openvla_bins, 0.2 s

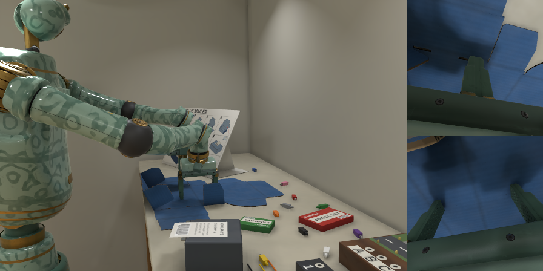R -19 192 1171, -1 94 34, -98 6 -21, 99. L -79 146 1314, 1 100 3, 97 -2 22, 0. Base. Camera 1165, -3 -99 -14

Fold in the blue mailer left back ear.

128 128 128 128 128 128 231 145 118 168 142 128 125 0 128 128 128
